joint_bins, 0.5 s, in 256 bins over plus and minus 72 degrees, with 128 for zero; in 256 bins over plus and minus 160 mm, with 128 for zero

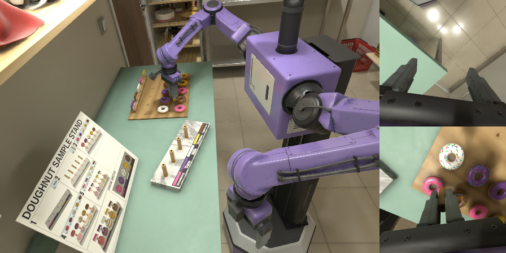R joints 137 69 37 121 -54 -91 -140, 427 -313 97, 0 -1 -100, 50 -87 1, 15. L joints 31 125 146 127 89 89 -172, 334 440 171, 0 0 -100, -34 94 0, 94. Torso joints 777. Base. Camera 472 741 780, -7 -76 -65, -98 18 -10

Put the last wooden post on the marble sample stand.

114 99 148 138 128 142 110 25 128 128 128 128 128 128 128 255 128 128 128 128
